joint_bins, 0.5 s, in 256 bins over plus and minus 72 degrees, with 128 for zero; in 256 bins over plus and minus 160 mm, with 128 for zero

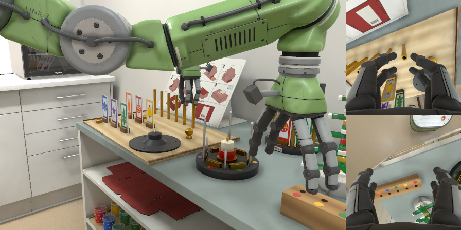R joints 18 -14 73 48 129 136 21, 484 -331 148, 0 0 -100, 0 100 0, 126, tips 18 -74 147, 18 74 147, -18 74 147, -18 -74 147. L joints 15 11 57 28 40 -119 111, 576 327 117, 0 0 -100, -8 -100 0, 28, tips 18 22 147, 18 -22 147, -18 -22 146, -18 22 147. Torso joints 820. Base. Camera 145 -712 353, 32 91 -25, 94 -33 1

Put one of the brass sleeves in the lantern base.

128 128 128 128 128 128 128 255 128 128 128 128 128 128 128 128 128 128 128 128 128 128 128 128 128 128 128 49 128 125 128 128 131 128 128 130 128 128 126 128 128 128 128 128
